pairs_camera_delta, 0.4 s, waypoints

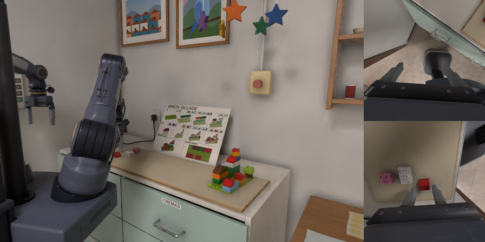R -339 138 1218, -1 99 17, -57 13 -81, 40. L -648 5 1077, 0 99 17, 98 4 -21, 110. Base. Camera 400, 0 -99 -17

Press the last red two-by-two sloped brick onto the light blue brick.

R: position x=+0 y=+24 z=+5 | L: position x=+0 y=+0 z=+0 rotation rx=+0.1 ry=+0.0 rz=+0.0
